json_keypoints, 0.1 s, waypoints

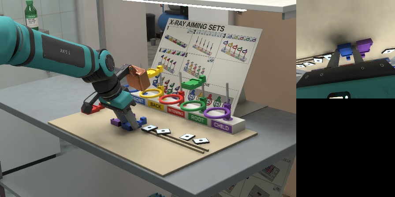R 505 360 25, 44 16 -89, -35 94 0, 38. Camera 92 -961 545, 32 90 -31, 94 -35 -4
{"arm": {"points": [452.8, 340.6, 130.7, 515.3, 333.2, 24.6, 494.9, 387.2, 24.5]}}

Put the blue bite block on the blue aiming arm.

{"arm": {"points": [465.6, 346.3, 170.7, 526.8, 342.8, 64.5, 509.2, 389.3, 64.5]}}
